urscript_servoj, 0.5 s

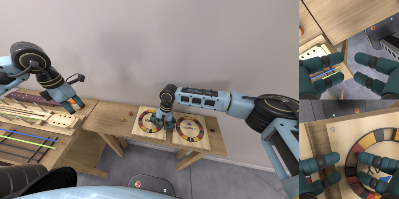R joints 86 18 -101 92 97 -79 -8, 399 -6 27, -21 4 -98, 16 99 0, 24, tips 19 -20 109, 19 20 109, -19 21 109, -19 -20 109. L joints 106 95 -88 129 -80 105 -84, 331 370 201, 0 0 -100, -49 -87 0, 13, tips 19 15 109, 19 -15 109, -19 -15 109, -19 15 109. Torso joints 729. Base. Camera 131 16 547, 65 11 -75, 17 -98 0
servoj([1.4925, 0.3180, -1.7637, 1.6116, 1.6977, -1.3772, -0.1457]) # right
rq_move(200) # right
set_thumb([0.019, -0.020, 0.109]) # right
set_index([0.019, 0.020, 0.109]) # right
set_middle([-0.019, 0.021, 0.109]) # right
set_ring([-0.019, -0.020, 0.109]) # right
servoj([1.8480, 1.6619, -1.5281, 2.2488, -1.3899, 1.8373, -1.4680]) # left
rq_move(224) # left
set_thumb([0.019, 0.015, 0.109]) # left
set_index([0.019, -0.015, 0.109]) # left
set_middle([-0.019, -0.015, 0.109]) # left
set_ring([-0.019, 0.015, 0.109]) # left
set_torso([0.729])
set_base([0.000, 0.000, 0.0000])

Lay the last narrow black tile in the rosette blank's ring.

servoj([1.5499, 0.6391, -1.7764, 1.8063, 1.6923, -1.4442, -0.4178]) # right
rq_move(192) # right
set_thumb([0.019, -0.022, 0.109]) # right
set_index([0.019, 0.022, 0.108]) # right
set_middle([-0.019, 0.022, 0.109]) # right
set_ring([-0.019, -0.022, 0.109]) # right
servoj([1.8496, 1.6614, -1.5264, 2.2486, -1.3880, 1.8396, -1.4672]) # left
rq_move(225) # left
set_thumb([0.019, 0.014, 0.109]) # left
set_index([0.019, -0.014, 0.109]) # left
set_ring([-0.019, 0.014, 0.109]) # left
